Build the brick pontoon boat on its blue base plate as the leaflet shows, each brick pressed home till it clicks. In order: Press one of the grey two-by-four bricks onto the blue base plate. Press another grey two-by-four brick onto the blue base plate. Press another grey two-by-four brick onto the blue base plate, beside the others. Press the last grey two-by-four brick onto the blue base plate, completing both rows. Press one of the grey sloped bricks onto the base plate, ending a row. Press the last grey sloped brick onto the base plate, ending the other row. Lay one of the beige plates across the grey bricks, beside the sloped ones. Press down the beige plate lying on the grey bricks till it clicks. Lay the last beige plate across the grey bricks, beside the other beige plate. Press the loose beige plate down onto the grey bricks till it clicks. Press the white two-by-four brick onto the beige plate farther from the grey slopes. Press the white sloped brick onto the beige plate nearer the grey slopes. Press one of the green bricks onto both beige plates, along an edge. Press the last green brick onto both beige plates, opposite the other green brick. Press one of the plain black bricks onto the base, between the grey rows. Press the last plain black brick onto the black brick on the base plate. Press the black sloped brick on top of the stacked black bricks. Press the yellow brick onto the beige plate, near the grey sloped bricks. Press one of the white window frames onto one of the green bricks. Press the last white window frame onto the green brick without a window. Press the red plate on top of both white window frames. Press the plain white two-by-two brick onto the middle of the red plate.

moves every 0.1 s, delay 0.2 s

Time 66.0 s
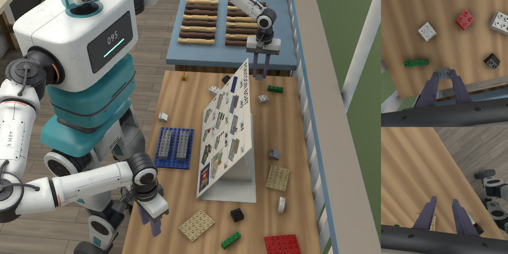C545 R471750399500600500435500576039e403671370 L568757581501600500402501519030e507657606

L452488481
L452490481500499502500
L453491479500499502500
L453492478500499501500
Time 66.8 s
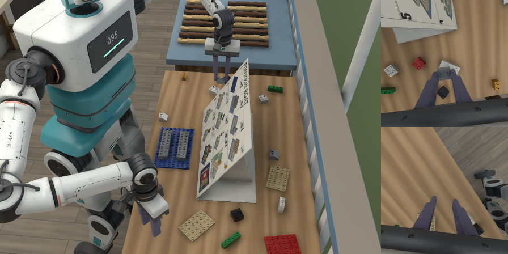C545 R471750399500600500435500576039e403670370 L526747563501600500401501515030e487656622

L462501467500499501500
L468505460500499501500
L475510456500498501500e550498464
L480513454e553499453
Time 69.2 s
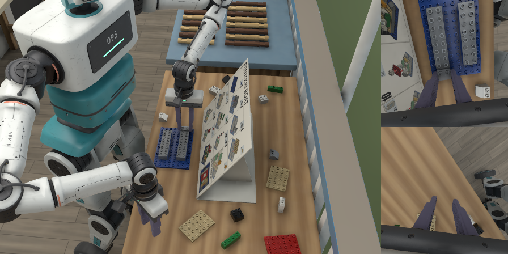C545 R471750399500600500435500576039e403670370 L493763511500600499400500509030e524667574

L500509501
L500505500
L500504500
hold
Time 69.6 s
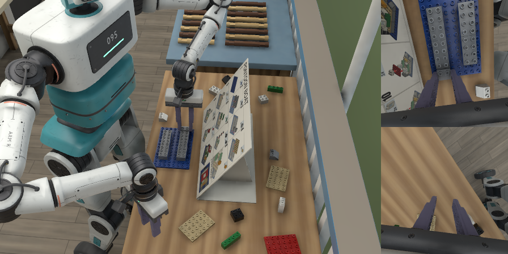C545 R471750399500600500435500576039e403671370 L493763511500600499400500509030e524667574

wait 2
L500500500
L500496500
hold
L500499500
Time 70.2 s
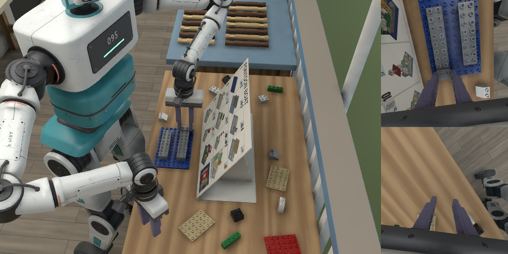C545 R471750399500600500435500576039e403671370 L493763511500600500400500509030e524667574

L500502500
L500506500
L500510500e500503494
L500513500
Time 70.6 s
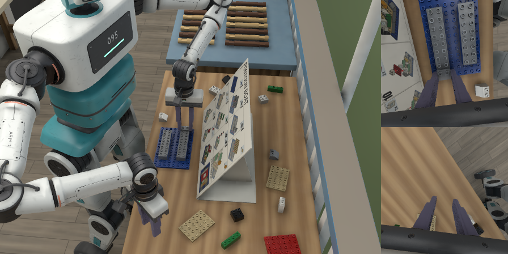C545 R471750399500600500435500576039e403671370 L494763511500600500400500509030e524667574

L500511500
hold
L500505501
L500501501
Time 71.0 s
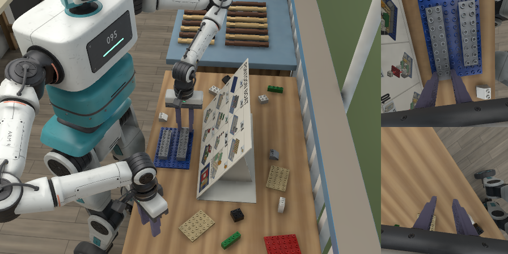C545 R471750399500600500435500576039e403670370 L494764511500600500400500509030e524667573

L500500501
hold
hold
hold
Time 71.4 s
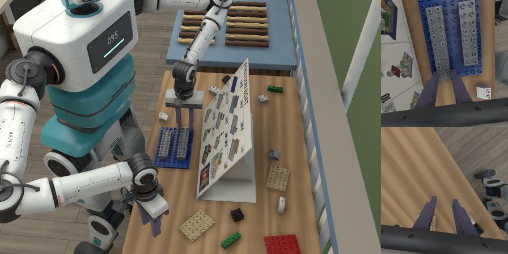C545 R471750399500600500435500576039e403671370 L494764511500600500400500509030e524667573

L500500500500500500510
L500500500500500500509
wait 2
R499500501 L500498500
R491500508 L500488500
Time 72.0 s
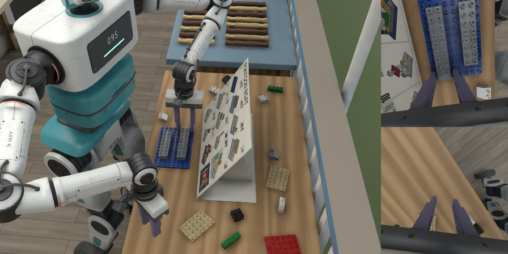C545 R471750399500600500435500576039e403670370 L494764511500600500400500509040e524667573

R481500516 L501478500500499500500
R471500523 L509473502500495500500
R466500528 L517474506500490500500
R466500529 L520480507500489500500
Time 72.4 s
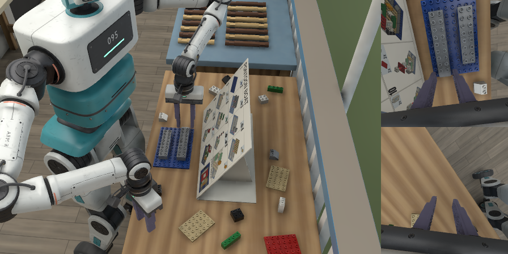C545 R465750403501600500435500576039e400670370 L494758511500600500400500508039e524664574

R468501526 L518487506501492500500
R475500520 L512494503501496500500
R482500515
R491500508
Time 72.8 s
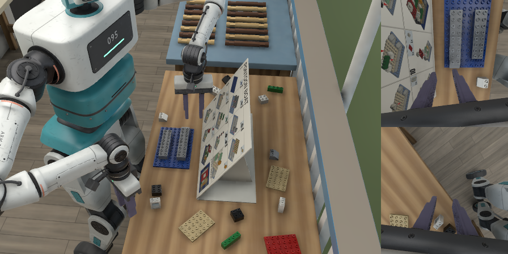C545 R451750415501600500435501576039e393670370 L502750514500600500400500494039e522658582

R497500503 L500500500500500500500
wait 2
B499500500
B493500500
B485500500
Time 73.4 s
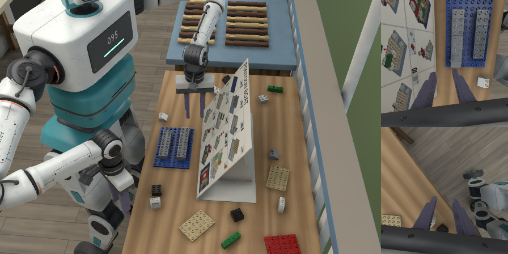C545 R448750419500600500435500576039e391670370 L503750514500600500400500493039e522658582

R499500500 B483500500
hold
B498500505
B501500513
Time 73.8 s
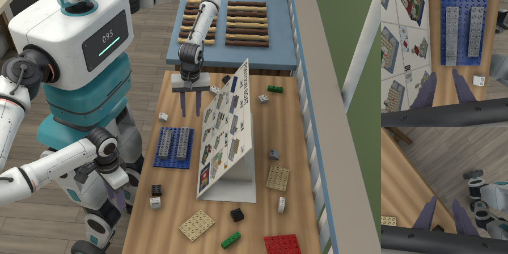C545 R443750421500600500435500576039e387670372 L498750516500600500400500494039e517658585

B501500523
L499500501 B501500532
B500500541
R501500500 B500500549
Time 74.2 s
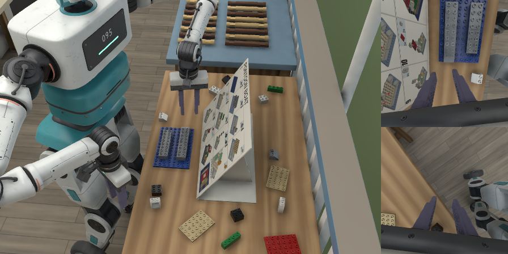C545 R446750422500600500433500574039e391670372 L497750520500600500401500490039e514658589

L499500501 B500500556
B500500562
L500500501 B500500567
R500500501 B500500572
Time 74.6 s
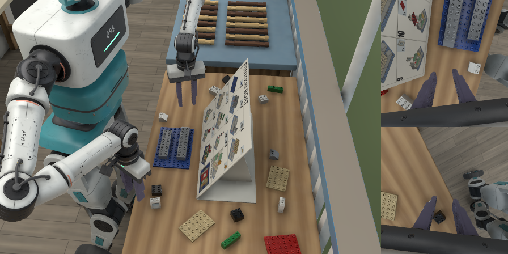C545 R458750429500600500422500563039e412670371 L494750533500600500403500475039e501658604

L500500500500499500500 B500500576
L500500500 B500500578
R500500500 B500500579
B500500579
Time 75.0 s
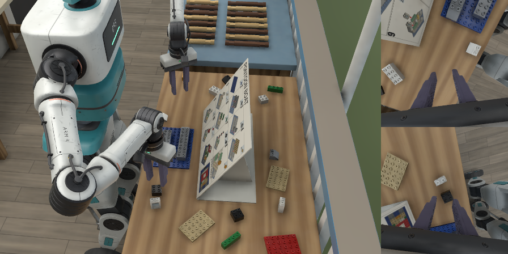C545 R475750442500600500410500544039e442670375 L487750552500600500411500454039e477658622

B500500577
B500500575
B500500572
B500500567
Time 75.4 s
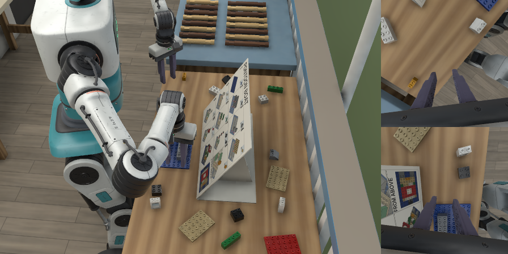C545 R488750460500600500402500521039e473670388 L474750570500600500425500434039e447658636

B500500561
B500500555
B500500548
B500500541
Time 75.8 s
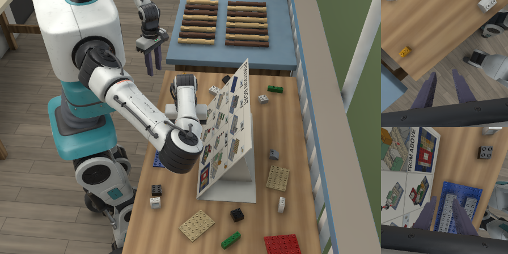C545 R496750478500600500400500501039e497670404 L459750582500600500441500419039e420658642

R500500499 B500500532
L501500500 B500500522
L501500500500501500500 B500500513
L501500499
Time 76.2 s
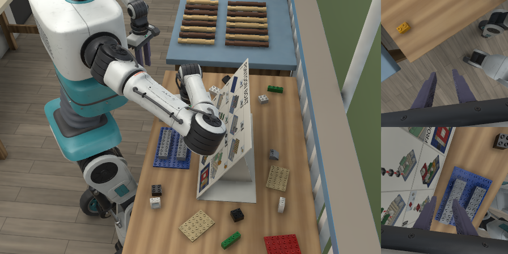C545 R500750490500600500401500488039e509670417 L449750588500600500452500412039e402658642

hold
hold
hold
R504493512500496500500
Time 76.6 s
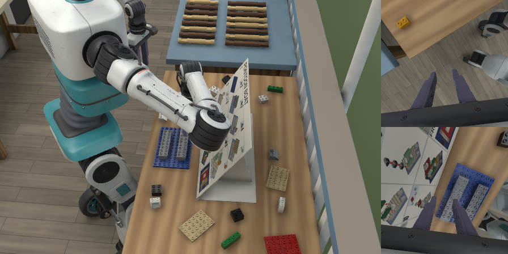C545 R500750492500600500401500485039e511670419 L448750589500600500453500412039e400658642

R510485524500492500503
R514479534500488500500
R517476540500486500504
R518475543501485500500
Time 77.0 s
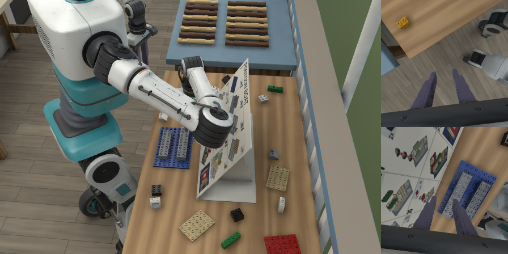C545 R502747497500600500402500479039e514671423 L448750589500600500453500412039e400658642

R519475544501484500500
R520476545501484500500
R520477545501484500504
R521478545501484500500
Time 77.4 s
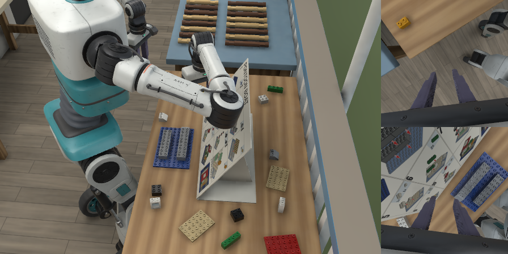C545 R510736516500600501410500457043e522671441 L448750589500600500453500412039e400658642

R522479545501484500500
R526483544501484500500
R531488542501484500500
R536494538502484500500
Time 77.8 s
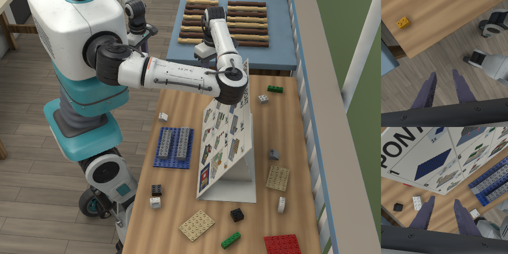C545 R519726536498600501423499436047e526667461 L448750589500600500453500412039e400658642

R540498534502485500503
R546502523501486500500
R551506512501487499500
R554509501502488499500
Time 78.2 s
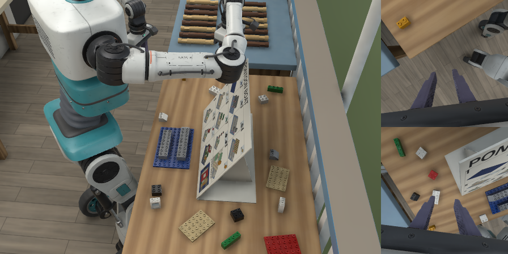C545 R534722553496600502441499420047e525664478 L448750589500600500453500412039e400658642

R553509490501488499500
R543509473501489499500
R531509459501490499500
R522511450501492500500
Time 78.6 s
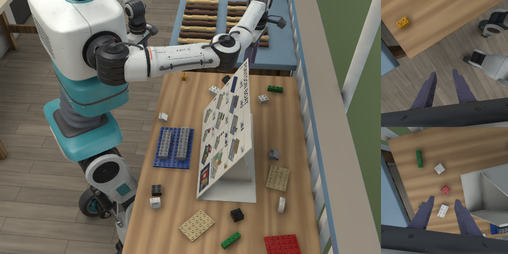C545 R556725554494600502458499409050e523661488 L448750589500600500453500412039e400658642

R516514449500492500500
R513515449500493500500
R511515449500494500500
R511515448500495501500
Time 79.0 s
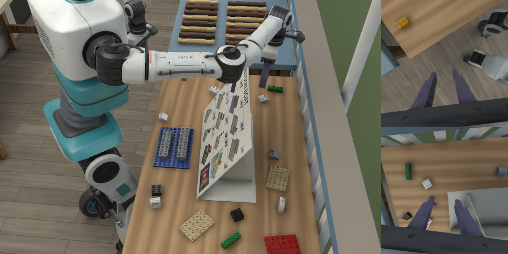C545 R567730534494600502471500404050e526663473 L448750589500600500453500412039e400658642

R511516449500496501500
R511515449
R510516449499498500500
R510520452
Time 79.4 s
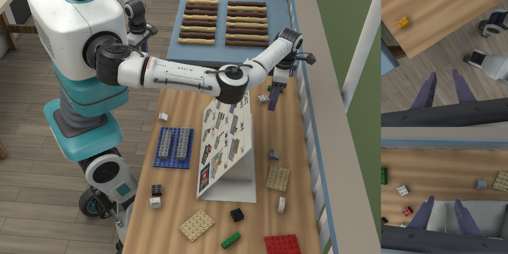C545 R572736512493600502479501402050e526666455 L448750589500600500453500412039e400658642

R508525456
R503530464500500500500
R498532472
R494528480
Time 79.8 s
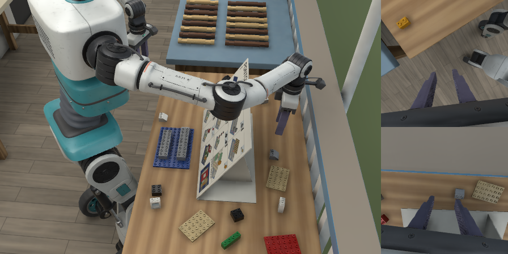C545 R576745490493600501481500402050e523669442 L448750589500600500453500412039e400658642

R492521487
R494511494
hold
hold
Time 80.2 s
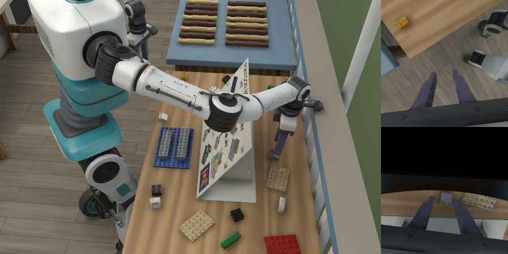C545 R574758481493600502481500402050e520673436 L448750589500600500453500412039e400658642

R500507499
R500514498
R500516499
R500513500
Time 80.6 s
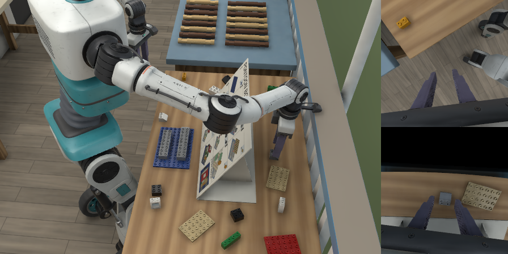C545 R573760480493600502481500402050e520673436 L448750589500600500453500412039e400658642

R500508501
R500505501
hold
hold
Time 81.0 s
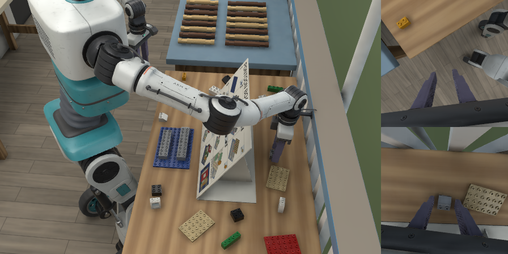C545 R573765480493600502481500402050e520676437 L448750589500600500453500412039e400658642

R500500499500500500460
R500500499500500500460
R500500500500500500460
hold
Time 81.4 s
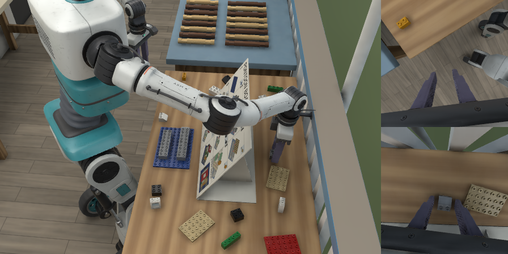C545 R573766480493600501481500402050e520676437 L448750589500600500453500412039e400658642

R500500500500500500460
hold
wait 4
R500485500
R501471501
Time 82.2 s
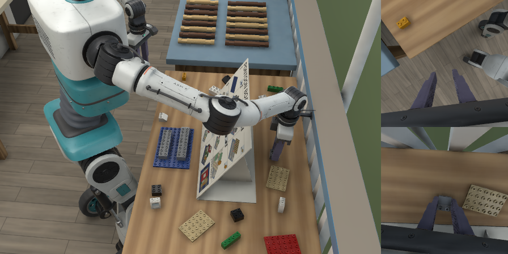C545 R573766480493600502481500402030e520676437 L448750589500600500453500412039e400658642

R505469507500496500500
R508472514500492500500
R508469523500489500500
R504466532500487500500
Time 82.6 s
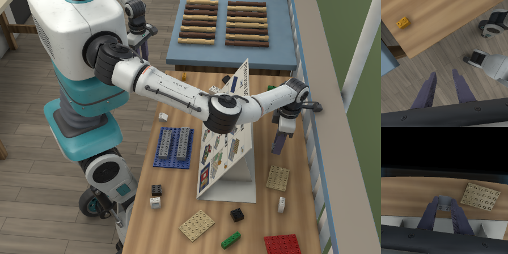C545 R574756481493600501483500401030e520672436 L448750589500600500453500412039e400658642

R497469539499487500500
R491474543499487500500
R488478546500488500500
R486481547500488500500
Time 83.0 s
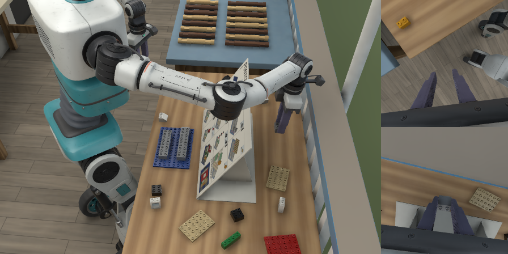C545 R576742494493600500502500400030e524668445 L448750589500600500453500412039e400658642

R486482548500488500500
R486482548500489500500
R485483548500490500500
R484485548501489500500
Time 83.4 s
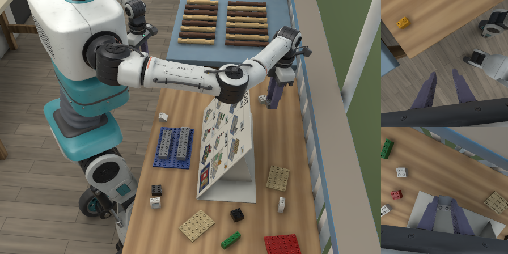C545 R570733515494600498521499402030e527665458 L448750589500600500453500412039e400658642

R483491548501489500500
R480497547500490500500
R474499545500491500500
R468499540500491500500
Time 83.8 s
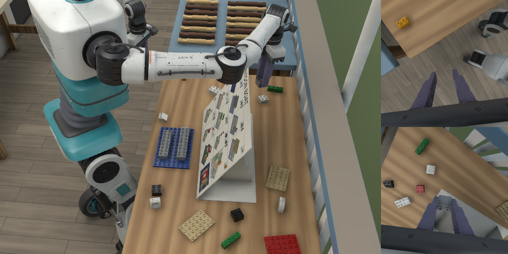C545 R563727537494600498536500407030e526662475 L448750589500600500453500412039e400658642

R459499527501490500500
R452500514501489500500
R449502506500490500500
R448503501500490501500
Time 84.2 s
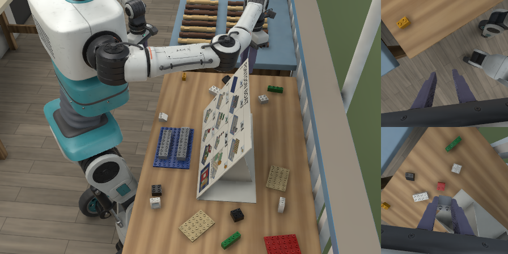C545 R548726554495600496550499413030e523662487 L448750589500600500453500412039e400658642

R449506492500490502500
R452511482500490502500
R457515474500489501500
R461519469499487501500
